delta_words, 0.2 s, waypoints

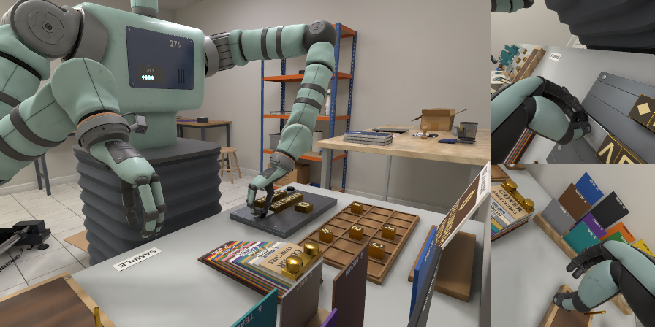R -140 160 347, 0 100 0, 76 0 -65, 33, tips 12 16 104, 18 62 105, 4 62 105. L 37 267 648, 0 100 -2, 84 1 54, 15, tips 15 -25 104, 20 -51 104, 4 -53 105. Base. Camera 303, 0 22 98, 100 0 0

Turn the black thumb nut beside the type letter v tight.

R left 1 near 1 tipaway 0 open 1t500500500i500500500m500499500 L right 1 up 2 near 2 tipaway 1 cw 24 close 15t498478492i499507498m501511496 B500500500
